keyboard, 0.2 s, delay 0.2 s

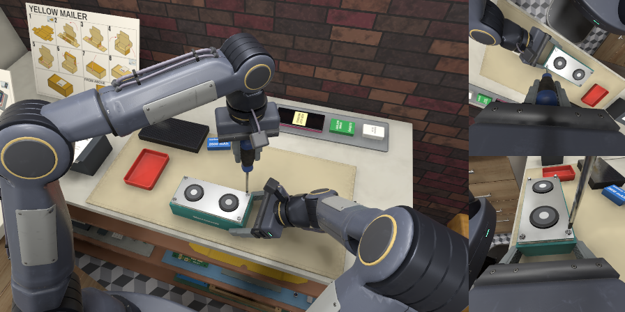R -12 716 373, -77 58 27, 33 0 95, 90. L 6 513 402, 0 100 0, -99 0 -11, 29. Base. Camera 1542, -3 79 61, 100 4 0

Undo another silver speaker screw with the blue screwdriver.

R> x10 L> e24 x28
